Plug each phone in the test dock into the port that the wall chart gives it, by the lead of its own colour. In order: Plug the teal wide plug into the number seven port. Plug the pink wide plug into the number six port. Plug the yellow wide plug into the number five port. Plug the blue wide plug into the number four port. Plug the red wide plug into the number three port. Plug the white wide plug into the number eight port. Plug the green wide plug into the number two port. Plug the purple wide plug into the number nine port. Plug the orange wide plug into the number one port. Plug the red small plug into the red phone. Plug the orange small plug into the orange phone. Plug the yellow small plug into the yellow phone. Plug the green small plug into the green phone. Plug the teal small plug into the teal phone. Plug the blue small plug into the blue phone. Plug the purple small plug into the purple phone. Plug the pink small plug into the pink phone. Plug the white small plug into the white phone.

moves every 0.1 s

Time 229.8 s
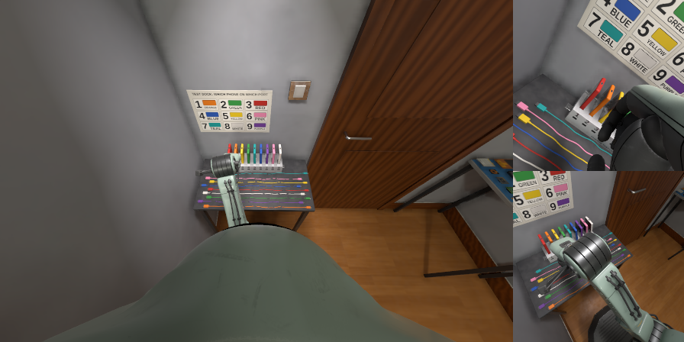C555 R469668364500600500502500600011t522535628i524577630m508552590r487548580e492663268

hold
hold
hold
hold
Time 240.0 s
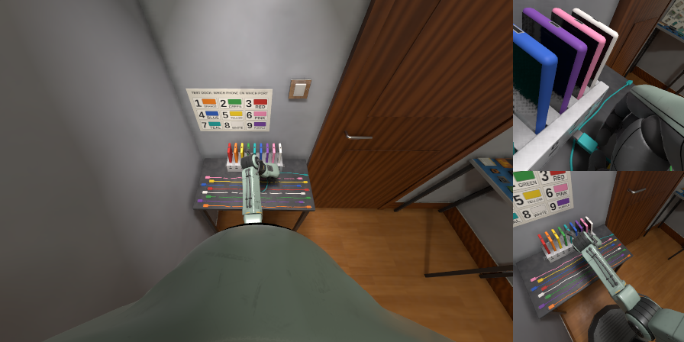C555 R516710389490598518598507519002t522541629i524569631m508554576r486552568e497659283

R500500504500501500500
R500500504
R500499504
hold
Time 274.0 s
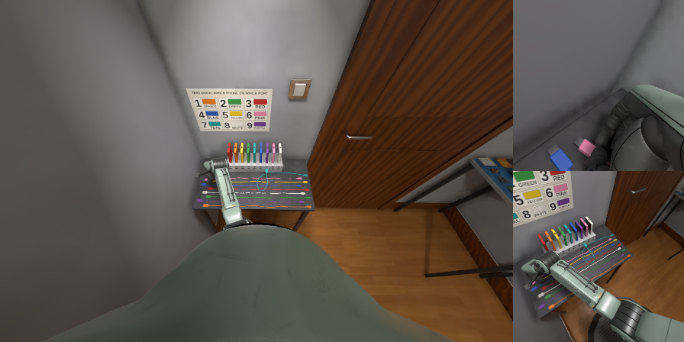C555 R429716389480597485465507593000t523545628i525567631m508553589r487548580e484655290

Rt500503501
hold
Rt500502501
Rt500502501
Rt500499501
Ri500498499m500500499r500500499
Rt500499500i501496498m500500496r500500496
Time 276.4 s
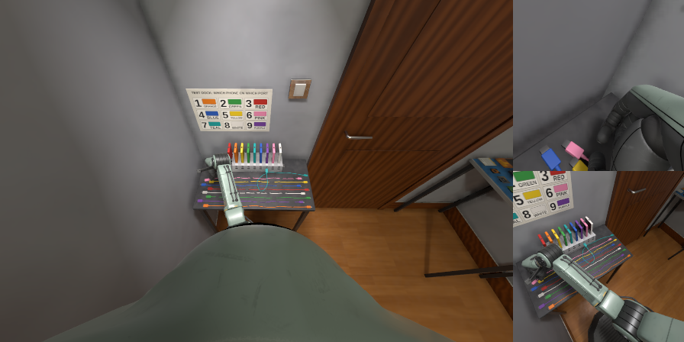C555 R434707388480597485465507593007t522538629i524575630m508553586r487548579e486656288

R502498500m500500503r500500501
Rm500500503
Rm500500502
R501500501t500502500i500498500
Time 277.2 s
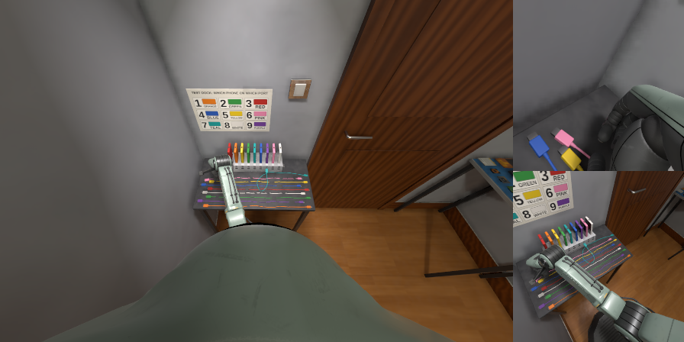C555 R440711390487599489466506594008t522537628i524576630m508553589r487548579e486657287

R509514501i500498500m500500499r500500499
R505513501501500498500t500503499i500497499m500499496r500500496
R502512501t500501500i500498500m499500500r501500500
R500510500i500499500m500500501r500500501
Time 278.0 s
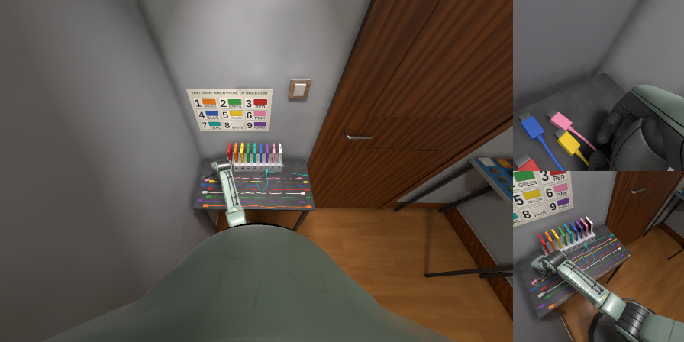C555 R443718390491599492467505594003t522540628i524572629m508552589r487548579e486657286

Rt500500501i500500501m500500501r500500501
Rt500504500i500497501
Rt500504501i500497502
Rt500504500i500496501
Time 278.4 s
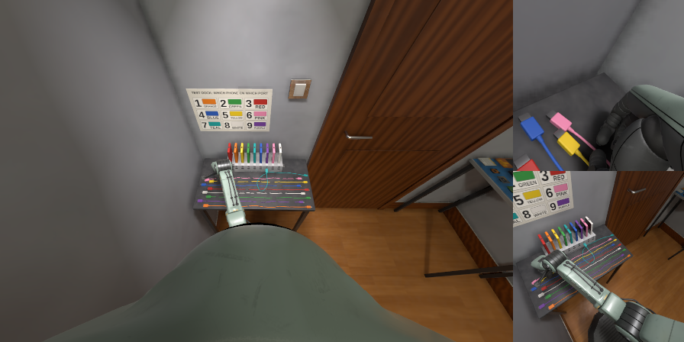C555 R443718391491599492467505594000t522543628i524570630m508552589r487548580e486657286

Rt500503500i501496500
Rt500503500i501495500m500501500
Rt500503500
Rt500504500i500496501
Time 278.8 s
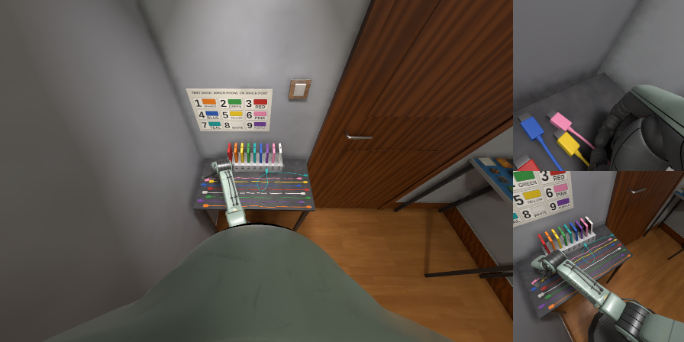C555 R443718390491599492467505594000t522546629i525565630m508552589r487548580e486657286

R500502499t500504500i500496500
Rt500504500i500496500
Rt500500499i500498500
Rt500503498i500497498m500500499r500500499
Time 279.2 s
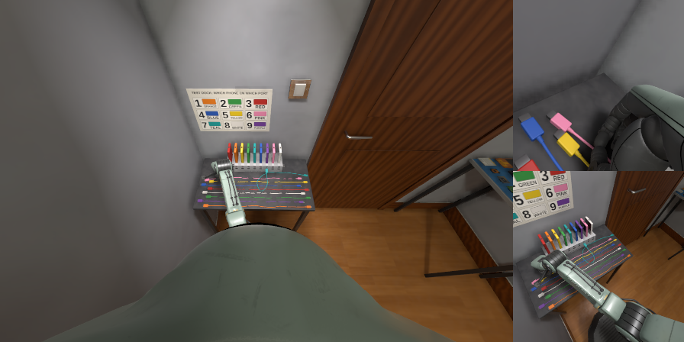C555 R442718391491599492467505594000t522548629i525563631m508553589r487548580e486657286

R500502499t501504497i501496497m500500496r500500496
R500499501500501499500i501496498
R499496503m500500496r500500496
R498495506500504500500m500500496r500500497
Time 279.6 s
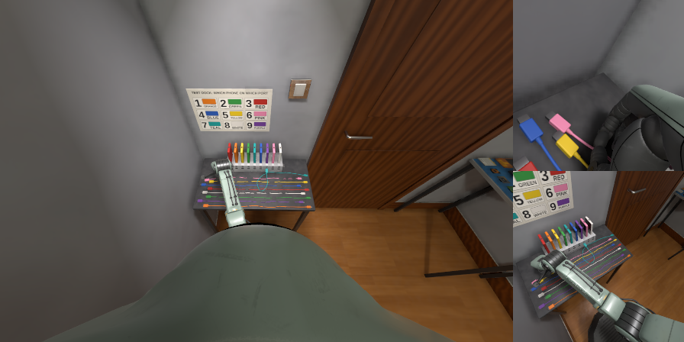C555 R442717391492599492468505595000t522547629i525563631m508553585r487548576e486657286

R498497508500507500500m500500496r500500497
R498499508500508499500t500504498m500500496r500500497
R498500508500509499500t500503499i500498499r500501498
R498501507501507499500m500500499
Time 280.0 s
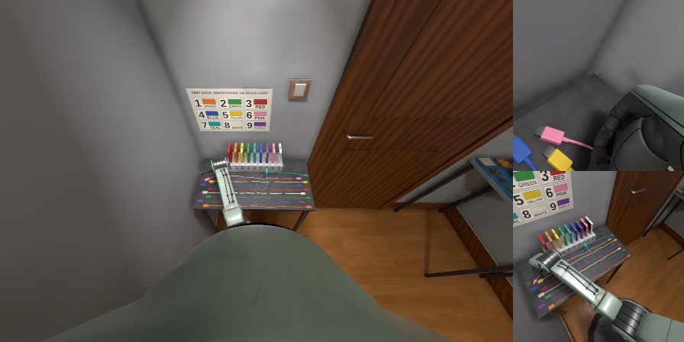C555 R442716394492599493480506598000t522547629i525563631m508553580r487549572e484656288

R499503505501505499500m500500501
Rt500500499i500501499m500500503r500500502
Rt500494500i499508500m500498505r500499505
Rt500490500i498512500m500498505r500499507
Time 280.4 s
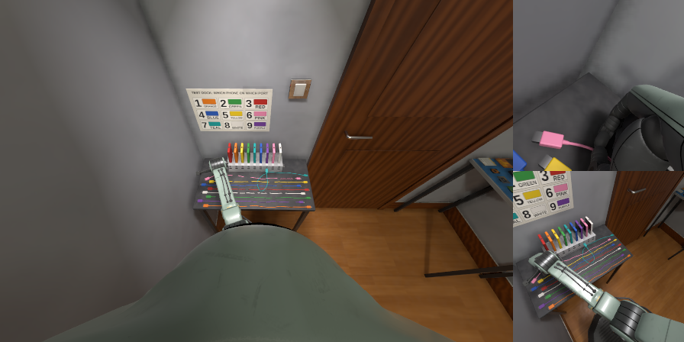C555 R441717396492599494484505599000t522546629i525565630m508552583r487549574e483655289

Rt500490500i498511500m500499505
Ri499506500r500500503
Rm500501502
Rm500501502
hold
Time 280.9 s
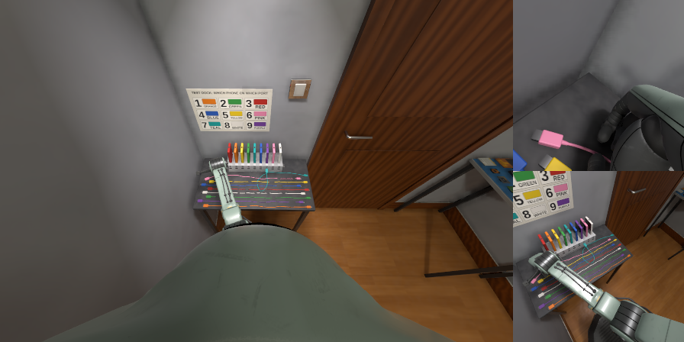C555 R441717396492600494484505599008t522537629i523576631m508552589r487548579e483655289

Rm500501501
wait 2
R499491500499499500500
R498483499499496501500t500499500i500501500
R496484498499492503500
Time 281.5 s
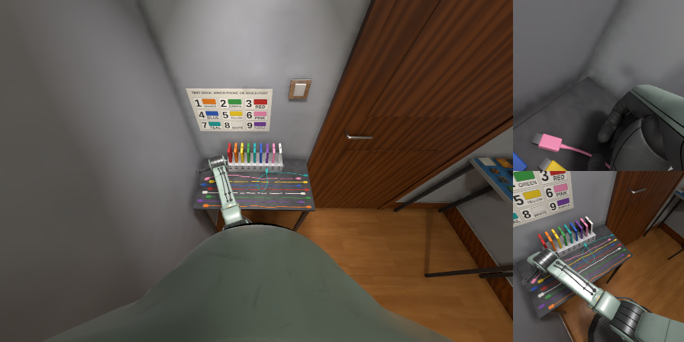C555 R441713396492599493482505598009t522536629i523576631m508552589r487548579e484655289

R494490497498488504500
R493493497497485504500
R492495497497484504500
R492496496497484505500
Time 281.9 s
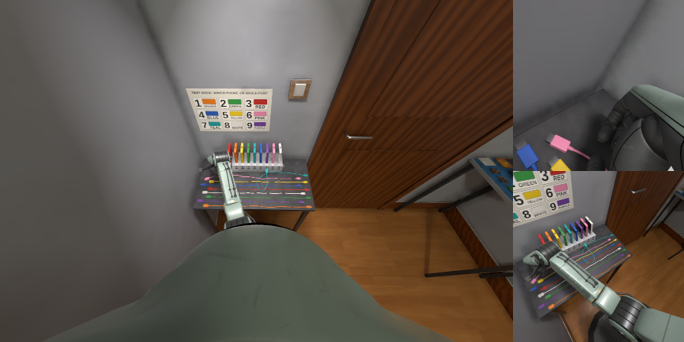C555 R437710394488599488461507592010t522536629i523577631m508552589r487548579e485654293

R492495496497485505500
R493496497497486505500
R494497497498488504500
R497498499499493502500
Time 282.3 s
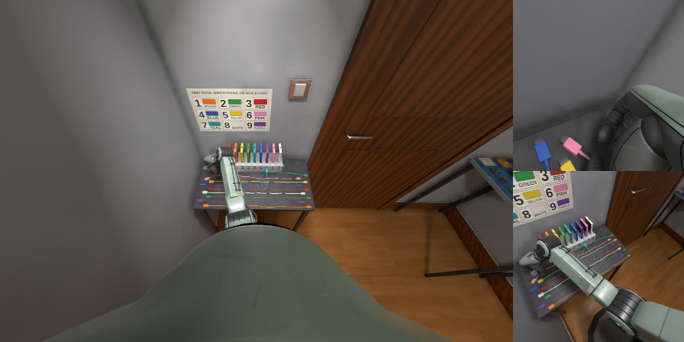C555 R434708392485597481442507581010t522536629i523577631m508552589r487548579e485651298

R499499499
hold
hold
R494509499
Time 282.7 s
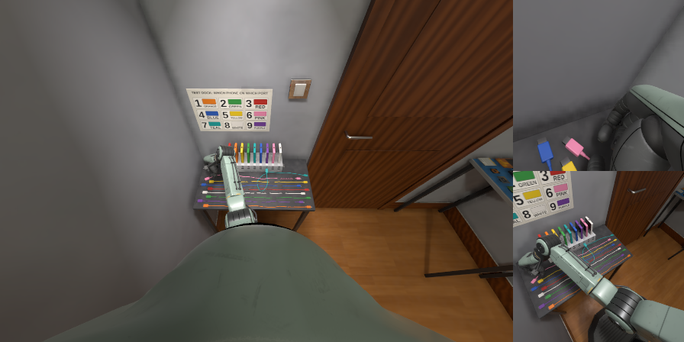C555 R434708392485597481440507580010t522536629i523577631m508552589r487548579e485650299

R489517498t500501500i500499500
R490518498500501500500
R495514500
R498513500
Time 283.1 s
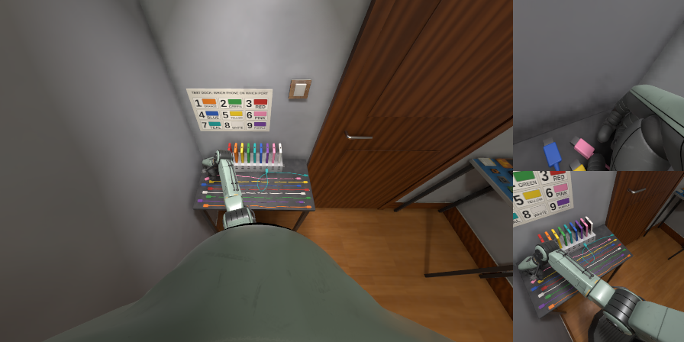C555 R430715391485597480441507580009t522536628i524576631m508552589r487548579e484650299

R500512500
R500508499
hold
hold
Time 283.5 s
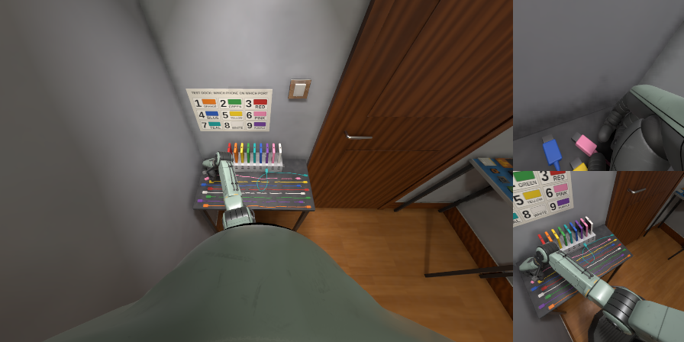C555 R430718392485597481441507580008t522537628i524576631m508552589r487548579e483649300

Ri500498500
Rt500503501i501495500
hold
Rt500503501i501495500
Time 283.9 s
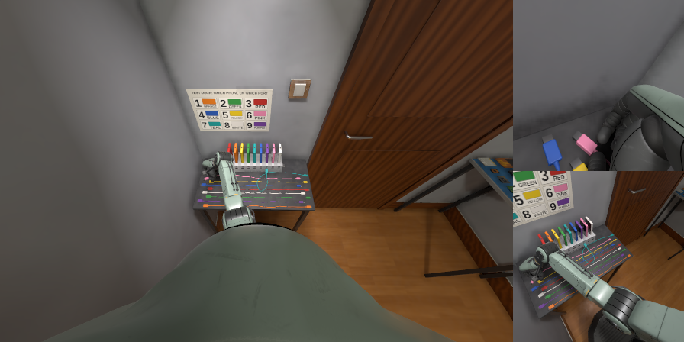C555 R430718392485597481441507580004t522539628i524572631m508552589r487548579e483649300

Ri500495500
Rt500502500i500495500
Rt500498500i500499500
Rt500501499i500498499m500500499r500500499
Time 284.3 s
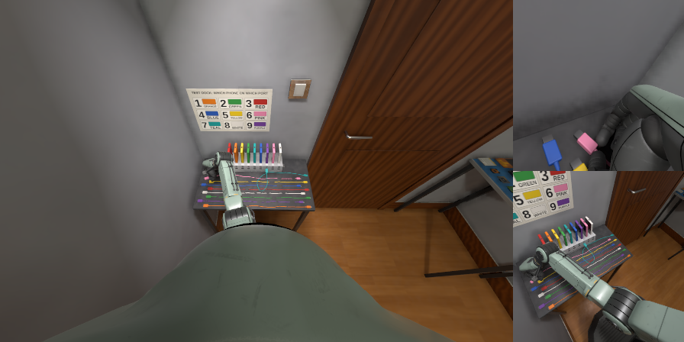C555 R430718392485597481441507580001t522540629i524569631m508552589r487548579e483649300

Rt501503498i501498498m500500496r500500496
R500499498t501504499i501496498
R500495499m500500496r500500496
R500492500t500501500i500498500m500500496r500500497
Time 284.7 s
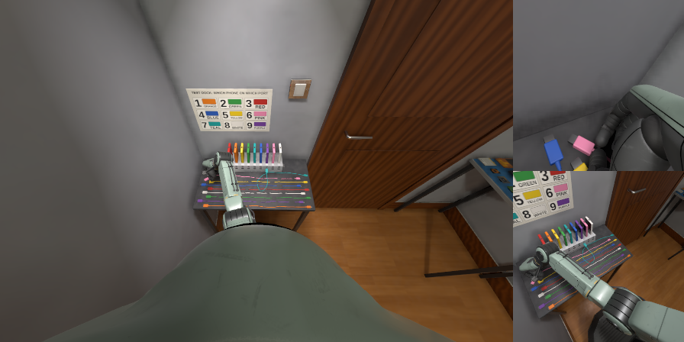C555 R430717391485597480441507580000t523542628i525566629m508553585r487548575e484650299

R500491500m500500496r500500497
R500490500r500501498
R500491500t500501500i500499500
Rt500502501i500499501m500500508r500500507
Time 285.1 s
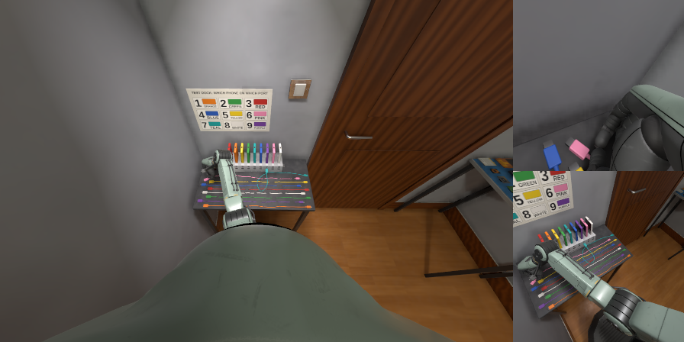C555 R430713391485597481441507580000t523543627i525565629m508553581r487549572e484650298

R500499500t500504501i500498501
Rt499504501i500498501
Rt499504500
Rt500504500
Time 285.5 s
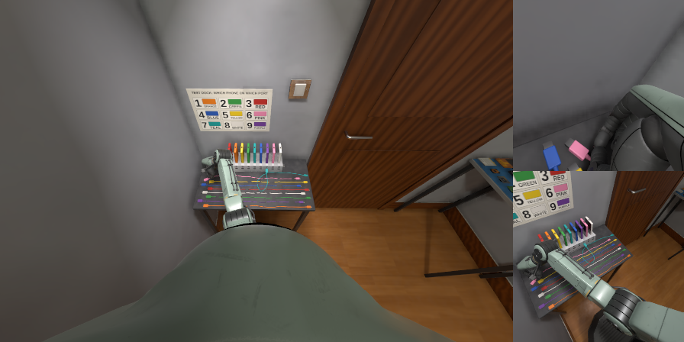C555 R430713391485597481441507580000t522547629i525563631m508552589r487549580e484650299

Rt500502499i500497499m500500499r500500499
Rm500500497r500500497
R501498500
R508491501t500498499i500501499
R513485501t500493501i499509500m500500501r500500501
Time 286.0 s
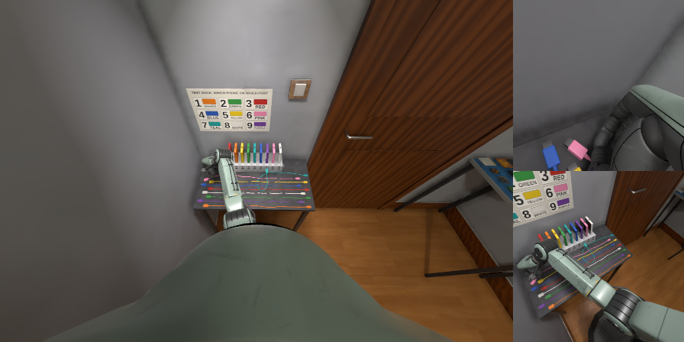C555 R431711391485597481441507580000t522547629i525563631m508553587r487549577e484650298

R510489501t500489500i498514499m499500503r500500503
Ri498512500
R500500500m500500502
hold
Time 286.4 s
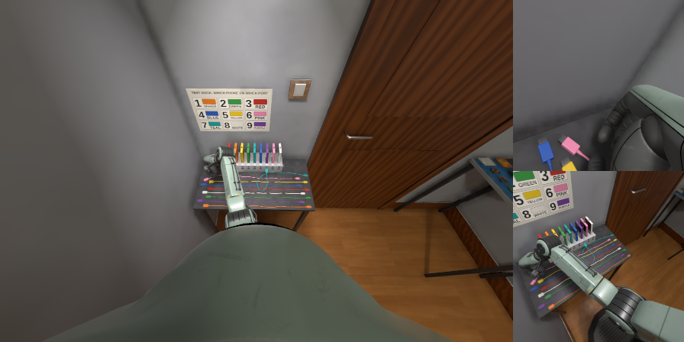C555 R434708392485597481441507580009t522536628i523576630m508552590r487549580e485651298

R499501500t501500500i500499500
R492507497500499500500i500499500
R486514495
R487517496500499500500
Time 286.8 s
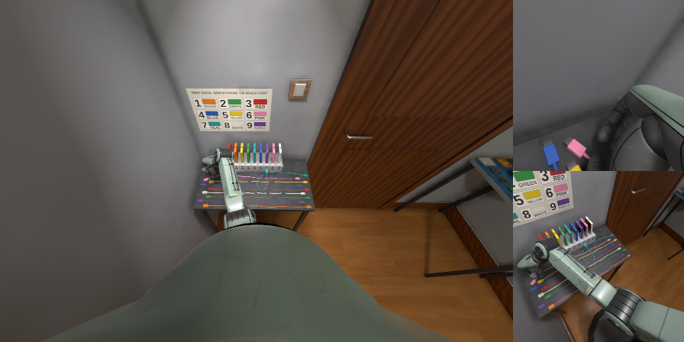C555 R430711391485597480440507580009t523536628i523576630m508552590r487549580e484650298

R493515497
R497514498
R499513500
R500508500
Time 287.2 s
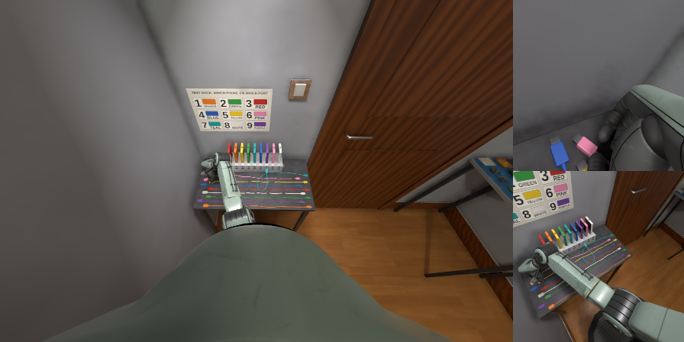C555 R428717390485597480439507579008t523537628i523576630m508552590r487549580e483650299

Rt499499501
hold
Rt499501502i500497500
Rt499503502i500495500
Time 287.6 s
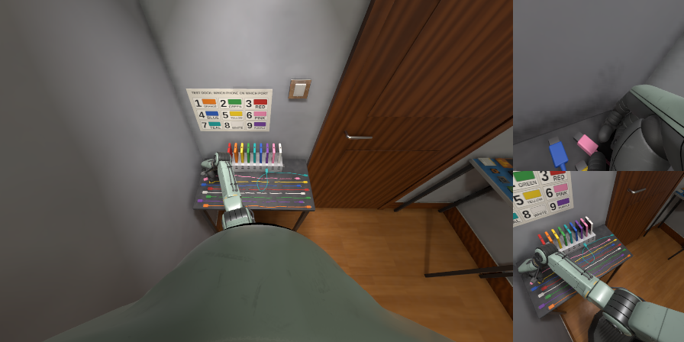C555 R428717391485597480440507579007t523538627i524575631m508552590r487549580e483650299

Ri501495500
Ri501495500
Rt500502501i501495500
Rt500497500i500499499
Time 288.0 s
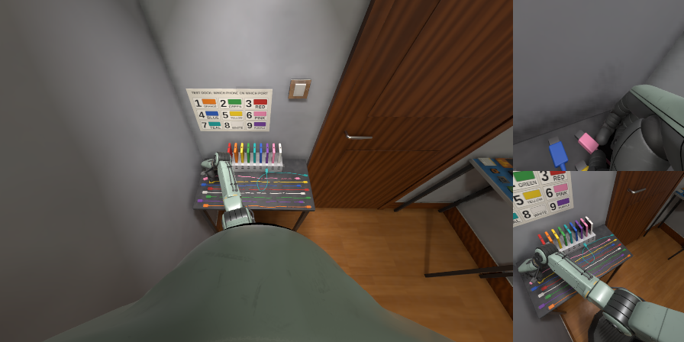C555 R428717391485597480440507579001t522541629i524570631m508552590r487549580e483650299

Rt500500499i500498498m500500498r500500498
Rt500501499i500497498m500499496r500500496
R500502498t500502500
R500498498m500500496r500500496
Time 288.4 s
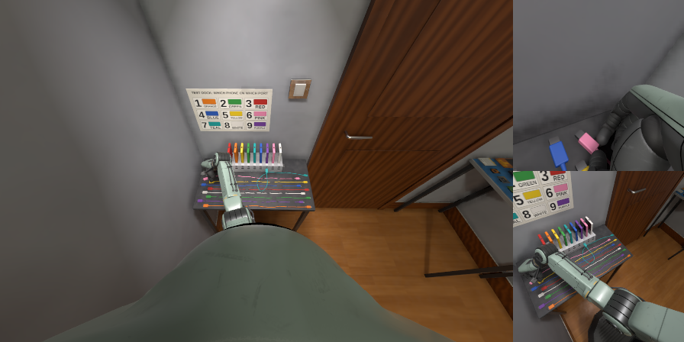C555 R428717390485597480439507579001t522541628i524570630m508552586r487549576e483650299

R500494498i501496499m500500496r500500497
R500491500t500503499m500500496r500500497
R501490500i500498500m500500496r500501497
R501491500t500503499m500501498
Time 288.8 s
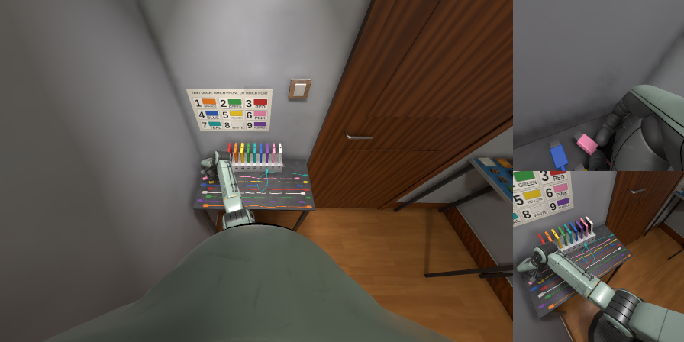C555 R428714390485597480440507579001t522541628i524569631m508552581r487549572e483650298

R500493501m500501500r500501500
hold
R500499500
hold
hold
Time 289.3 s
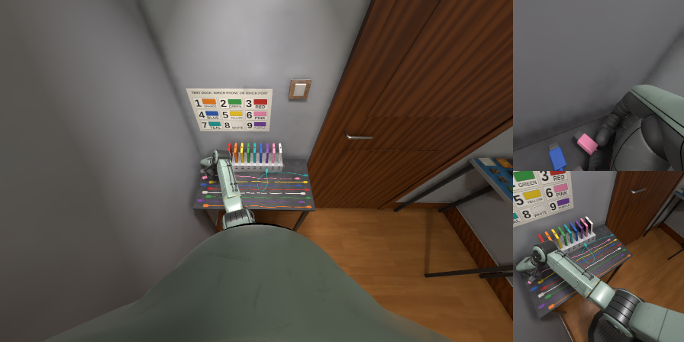C555 R428712390485597480440507579001t522541628i524569631m508553581r487550572e483650298

R498503503
R497507507
R496508509
R497508508
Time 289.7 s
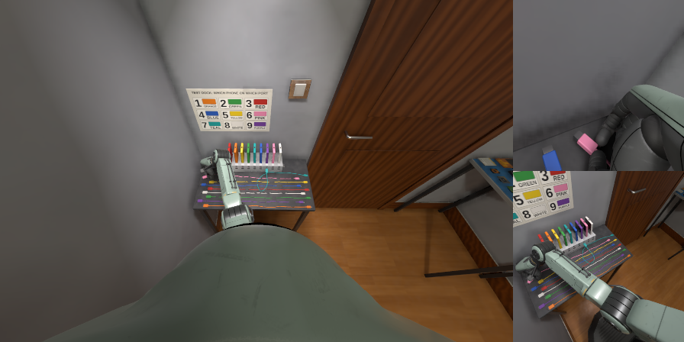C555 R427715393485597480439507579001t522541628i524569631m508553581r487550572e482648301

R498508505
R499508502
Rt500501500i500499500
Rt500500499i500501500
Rt500499500
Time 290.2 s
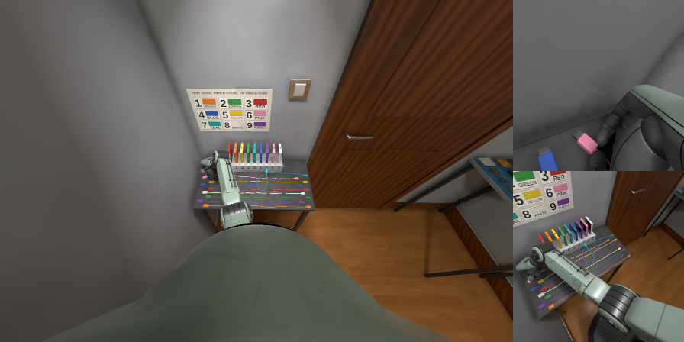C555 R427718394485597480440507579002t522540629i524569631m508553581r487550572e482647303

Ri500502500
Rt500498500i499503501
Rt500497500i499505501
R500501500t500496500i499509501m500500502r500499502
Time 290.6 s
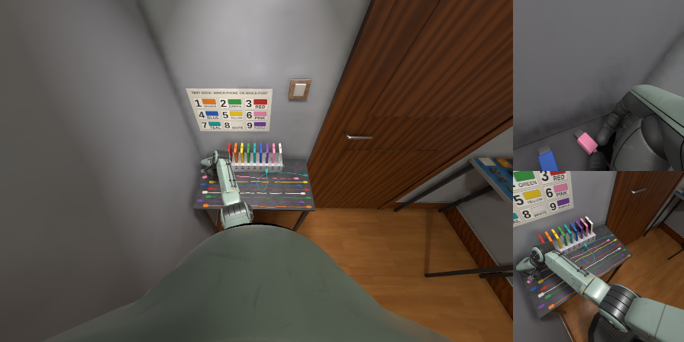C555 R427718394485597480440507579004t522538628i524571630m508553581r487550572e482647303

Rt500498500i499509500m500499504r500499505
Rm500500506r500499505
R500501500500501500500i499505501m500500505r500499504
R499502501501504501500m500500504r500500503
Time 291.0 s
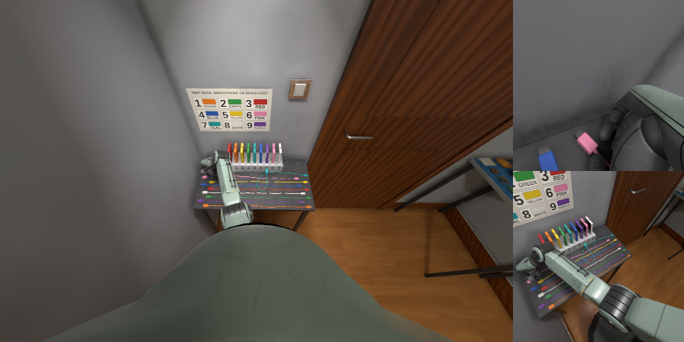C555 R427718394485597481440506580010t522536628i523578630m508552587r487549578e482647303

R498503501502506502500
R499503500502505502500i499502502
Ri499501502
Rt501500501
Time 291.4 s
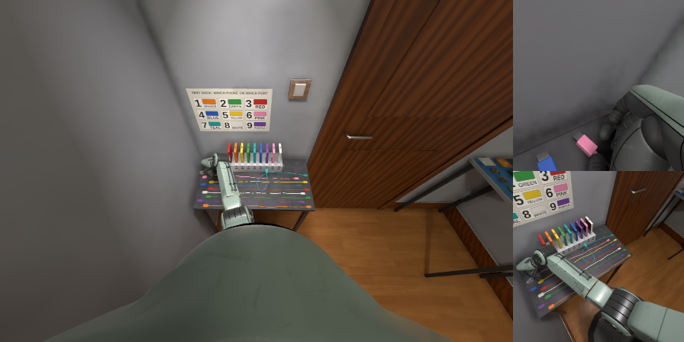C555 R426718395481597484445503583010t522536628i523578630m508552589r487549579e482649300

R499503500t501501501i500500501
Rt500504500i500496500
Ri501496500
Ri501495500
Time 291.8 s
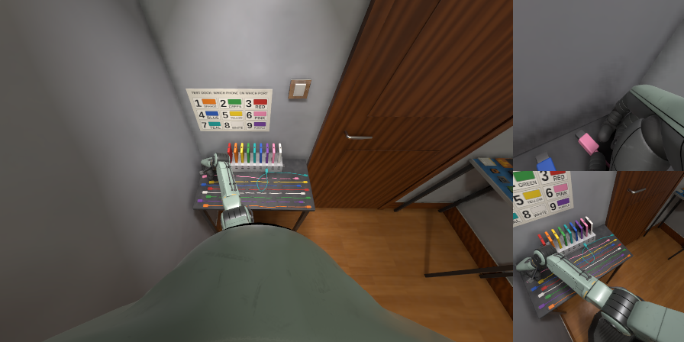C555 R426718395481597484445503584005t522539628i524575630m508552589r487549579e482649300

Ri500496500
Ri500496501
Rt500501501i500496501
Rt500503501i500496501
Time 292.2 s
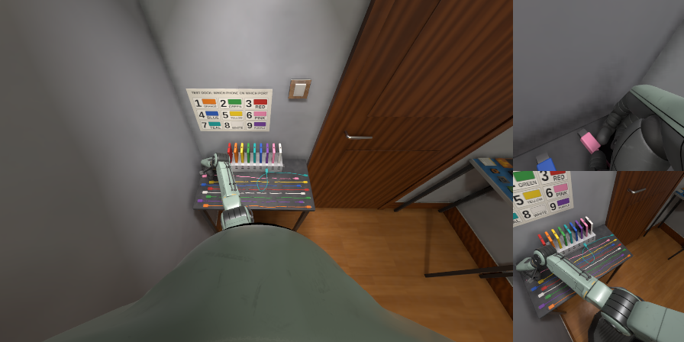C555 R426718395481597485445503584002t522540628i524571631m508552589r487549579e482649300

Rt500499500i500499500
Rt501502498i501498498m500500498r500500498
R501503499i501497498m500500496r500500496
R501499499t501504499i501496499
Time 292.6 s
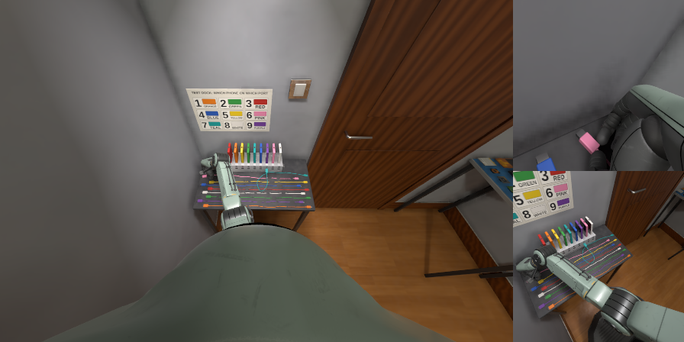C555 R426718395481597484445503584002t522540628i525570630m508552587r487549578e482649300

R501495499t500504499m500500496r500500497
R500491500t500503499i500497499m500500496r500500497
R500490500t500502499i500498499m500500496r500500497
R500491500m500501497r500501497
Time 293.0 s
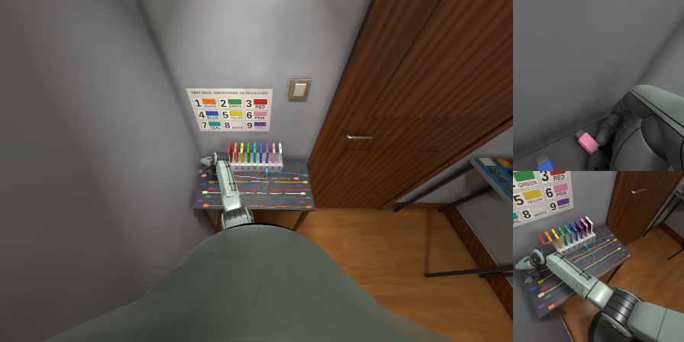C555 R426715394481597484445503584001t522540629i524569631m508552582r487549573e482649299

R500492500m500501499r500501499
R500494500
R500498500
hold
hold
